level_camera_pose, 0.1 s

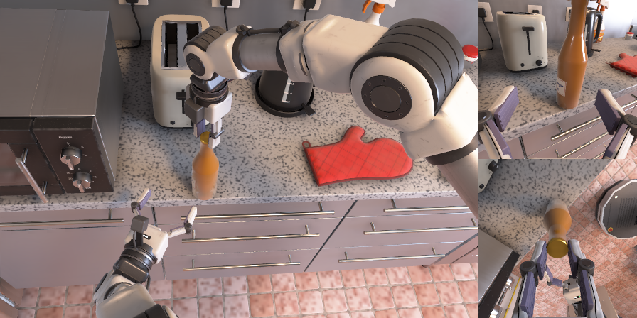R 0 664 496, 0 100 0, 75 0 -66, 28. L -68 782 404, 35 8 93, 94 0 -35, 96. Camera 903, 8 83 55, 100 -10 0
R500666374500600500575500434028 L483696351535508593594500465096

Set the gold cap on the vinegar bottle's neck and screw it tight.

R500664374500600500575500434000 L483695351
